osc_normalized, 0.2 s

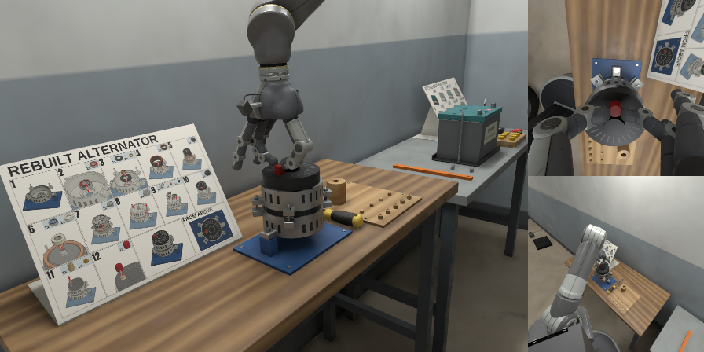R 576 -312 185, 0 0 -100, 40 -91 0, 14, tips 0 -20 158, 30 99 175, 0 17 160, -30 94 176. Base. Camera 900 428 433, -34 -88 -31, -92 38 -7

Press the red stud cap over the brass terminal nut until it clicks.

[0.003, -0.003, 0.001, 0.000, 0.000, 0.000, 0.83, 0.000, -0.048, 0.021, 0.000, 0.000, 0.000, 0.000, 0.062, 0.028, 0.000, 0.000, 0.000, 0.000, 0.000, 0.000]
